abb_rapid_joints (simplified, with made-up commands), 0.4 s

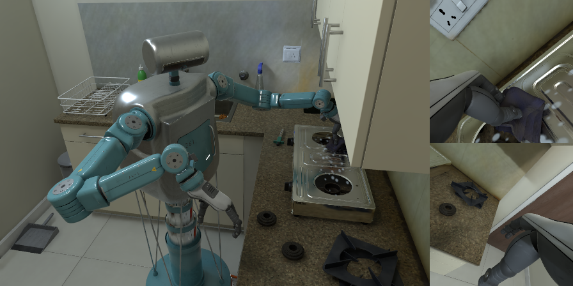R joints 59 75 -39 127 69 -79 39, 439 -320 1123, 0 0 -100, 99 14 0, 92, tips 15 -7 124, 21 101 125, 4 100 125. L joints 32 56 -11 82 41 -70 27, 527 549 982, 0 0 -100, -89 -45 0, 12, tips 32 -24 126, 22 -55 127, 5 -47 125. Torso joints 367. Base. Camera 831 -869 1762, -50 71 -50, 83 56 -4
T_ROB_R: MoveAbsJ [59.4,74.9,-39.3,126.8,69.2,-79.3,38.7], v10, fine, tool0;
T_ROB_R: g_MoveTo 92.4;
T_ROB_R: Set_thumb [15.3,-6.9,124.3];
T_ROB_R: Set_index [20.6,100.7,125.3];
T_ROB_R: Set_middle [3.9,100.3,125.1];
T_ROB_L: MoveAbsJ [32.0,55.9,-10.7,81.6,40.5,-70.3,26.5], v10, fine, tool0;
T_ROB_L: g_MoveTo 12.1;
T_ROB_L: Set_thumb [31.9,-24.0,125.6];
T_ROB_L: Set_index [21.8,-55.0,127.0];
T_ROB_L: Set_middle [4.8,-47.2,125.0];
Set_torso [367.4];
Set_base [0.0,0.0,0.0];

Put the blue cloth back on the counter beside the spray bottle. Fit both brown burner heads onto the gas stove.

T_ROB_R: MoveAbsJ [59.5,74.6,-39.3,126.5,69.2,-79.5,38.6], v10, fine, tool0;
T_ROB_R: g_MoveTo 92.7;
T_ROB_R: Set_thumb [15.3,-7.2,124.6];
T_ROB_R: Set_index [20.5,99.9,125.2];
T_ROB_R: Set_middle [3.8,100.1,125.1];
T_ROB_L: MoveAbsJ [35.0,48.8,-16.6,90.3,33.2,-76.4,33.5], v300, fine, tool0;
T_ROB_L: g_MoveTo 0.3;
T_ROB_L: Set_thumb [21.0,-67.9,108.5];
T_ROB_L: Set_index [17.8,-26.4,113.1];
T_ROB_L: Set_middle [5.0,-37.1,119.0];
Set_base [0.1,-0.1,0.0];
